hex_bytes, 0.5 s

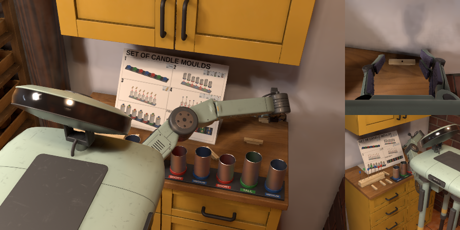R 417 977 1314, 11 71 70, 99 -5 -10, 84. Camera 1017, 2 60 80, 100 -3 0

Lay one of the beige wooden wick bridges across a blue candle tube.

78E7FA86E8008008004C3
